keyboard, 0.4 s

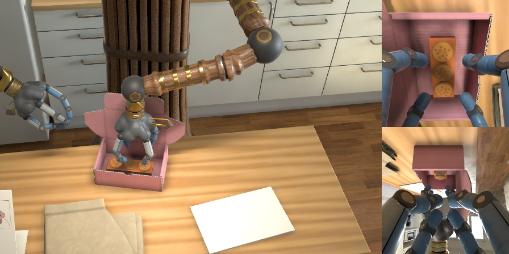R -358 1309 1300, 76 64 -7, 52 -54 66, 18, tips 0 -19 178, 18 0 179, 0 19 179, -19 0 179. L -118 1400 1250, 0 100 -2, 63 -1 -78, 80, tips 0 49 179, 50 0 179, 0 -50 179, -50 0 179. Base. Camera 2365, 3 71 70, 100 -5 0

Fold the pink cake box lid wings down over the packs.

R> d24 r37 w12 i1 j5 x10 thumb 0 5 0 index -7 0 0 middle 0 -6 0 ring 7 0 0 L> d90 r14 s10 j1 x16 thumb 0 -8 0 index -8 0 0 middle 0 6 0 ring 7 0 0
